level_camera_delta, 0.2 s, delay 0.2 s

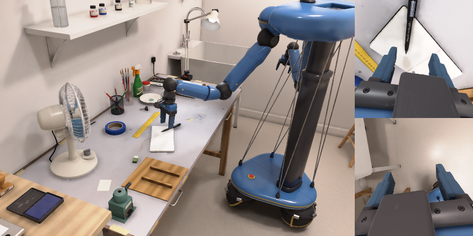R 824 799 2240, -2 90 43, 94 16 -30, 80. L -39 835 1445, -7 100 -5, 61 0 -79, 62. Base. Camera 1660, 1 48 87, 100 -2 0

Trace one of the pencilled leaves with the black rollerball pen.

R500500500 L507519521500498500468 B500500500
